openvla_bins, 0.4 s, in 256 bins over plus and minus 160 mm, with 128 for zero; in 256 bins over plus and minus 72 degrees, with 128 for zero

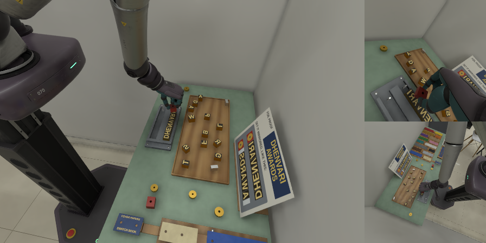R -36 -64 761, -1 68 74, 98 -15 15, 11, tips 15 28 125, 15 63 126, 6 45 65, -10 42 58, -22 41 52. Base. Camera 610, 1 -68 -73

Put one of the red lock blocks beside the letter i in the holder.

131 120 153 128 144 146 0 128 128 128 128 128 128 128 128 128 128 128 128 128 128 128 128 128 128
